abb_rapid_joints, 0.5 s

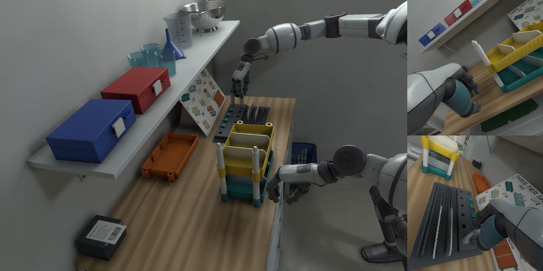R joints 70 76 -50 85 104 -55 -42, 699 -567 108, -1 -1 -100, 77 64 -1, 15, tips 22 41 154, 34 74 155, 9 77 155. L joints 77 72 -65 125 35 -44 50, 678 267 152, 27 -8 -96, -91 30 -28, 21, tips 21 -38 153, 33 -78 154, 9 -79 155. Torso joints 451. Base. Camera 870 963 883, 4 -83 -55, -99 3 -12
T_ROB_R: MoveAbsJ [69.7,75.7,-50.0,85.4,103.6,-54.6,-42.3], vmax, fine, tool0;
T_ROB_R: g_MoveTo 14.5;
T_ROB_R: Set_thumb [21.6,40.6,154.0];
T_ROB_R: Set_index [33.9,74.2,155.0];
T_ROB_R: Set_middle [9.2,77.0,154.7];
T_ROB_L: MoveAbsJ [77.0,72.5,-65.4,124.9,35.4,-44.1,50.0], vmax, fine, tool0;
T_ROB_L: g_MoveTo 20.6;
T_ROB_L: Set_thumb [21.3,-37.5,153.3];
T_ROB_L: Set_index [33.3,-78.3,154.5];
T_ROB_L: Set_middle [9.1,-78.7,154.8];
Set_torso [451.4];
Set_base [0.0,0.0,0.0];

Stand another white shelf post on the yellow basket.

T_ROB_R: MoveAbsJ [70.7,76.2,-49.3,86.1,103.4,-56.2,-41.3], vmax, fine, tool0;
T_ROB_R: g_MoveTo 0.0;
T_ROB_R: Set_thumb [23.9,67.1,144.0];
T_ROB_R: Set_index [31.7,61.0,149.6];
T_ROB_R: Set_middle [8.5,63.5,149.1];
T_ROB_L: g_MoveTo 20.9;
T_ROB_L: Set_thumb [21.2,-37.7,153.3];
T_ROB_L: Set_middle [9.0,-78.8,154.8];
Set_base [0.2,0.0,0.0];
